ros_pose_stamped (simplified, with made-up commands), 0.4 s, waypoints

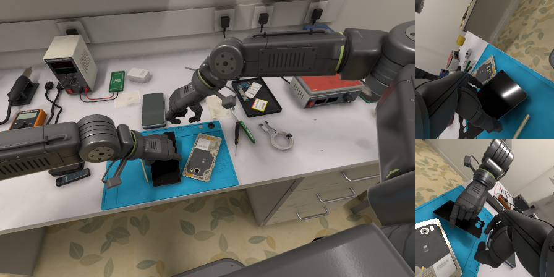R 483 -67 105, 6 2 -100, 15 99 3, 9, tips 14 24 90, 15 55 91, 5 37 62, -9 34 55, -18 33 50. L 432 7 28, 29 -3 -96, 10 100 0, 49, tips 12 3 104, 12 -79 105, 5 -37 55, -9 -34 49, -18 -34 44. Base. Head -17 52. Camera 126 -22 497, 58 -18 -79, -29 -96 0
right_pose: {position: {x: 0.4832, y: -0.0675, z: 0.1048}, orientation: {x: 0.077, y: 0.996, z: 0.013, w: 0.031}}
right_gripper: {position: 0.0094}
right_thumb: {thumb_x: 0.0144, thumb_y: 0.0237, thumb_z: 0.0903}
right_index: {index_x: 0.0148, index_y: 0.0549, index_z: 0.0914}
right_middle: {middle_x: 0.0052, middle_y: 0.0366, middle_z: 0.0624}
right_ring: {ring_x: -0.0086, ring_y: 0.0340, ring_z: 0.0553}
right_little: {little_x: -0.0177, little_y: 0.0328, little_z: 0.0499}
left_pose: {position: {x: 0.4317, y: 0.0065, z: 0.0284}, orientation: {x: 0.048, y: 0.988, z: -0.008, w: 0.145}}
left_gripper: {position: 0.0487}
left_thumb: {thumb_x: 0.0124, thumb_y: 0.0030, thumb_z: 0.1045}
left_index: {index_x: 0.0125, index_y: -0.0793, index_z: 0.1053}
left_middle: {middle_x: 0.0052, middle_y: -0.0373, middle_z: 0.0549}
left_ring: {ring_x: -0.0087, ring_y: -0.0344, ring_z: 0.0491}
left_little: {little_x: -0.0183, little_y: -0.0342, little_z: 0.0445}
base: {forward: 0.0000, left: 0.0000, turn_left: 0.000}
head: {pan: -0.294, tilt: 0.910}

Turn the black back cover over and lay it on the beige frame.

right_pose: {position: {x: 0.4663, y: -0.0549, z: 0.1639}, orientation: {x: 0.218, y: 0.960, z: 0.110, w: -0.136}}
right_gripper: {position: 0.0092}
right_thumb: {thumb_x: 0.0144, thumb_y: 0.0239, thumb_z: 0.0904}
right_index: {index_x: 0.0148, index_y: 0.0549, index_z: 0.0913}
right_middle: {middle_x: 0.0052, middle_y: 0.0366, middle_z: 0.0625}
right_ring: {ring_x: -0.0086, ring_y: 0.0340, ring_z: 0.0550}
right_little: {little_x: -0.0180, little_y: 0.0328, little_z: 0.0492}
left_pose: {position: {x: 0.4274, y: 0.0020, z: 0.0806}, orientation: {x: 0.087, y: 0.967, z: -0.072, w: 0.230}}
left_gripper: {position: 0.0335}
left_thumb: {thumb_x: 0.0126, thumb_y: -0.0065, thumb_z: 0.1057}
left_index: {index_x: 0.0127, index_y: -0.0705, index_z: 0.1061}
left_ring: {ring_x: -0.0088, ring_y: -0.0346, ring_z: 0.0490}
left_little: {little_x: -0.0179, little_y: -0.0342, little_z: 0.0443}
base: {forward: 0.0000, left: -0.0001, turn_left: 0.000}
head: {pan: -0.296, tilt: 0.909}
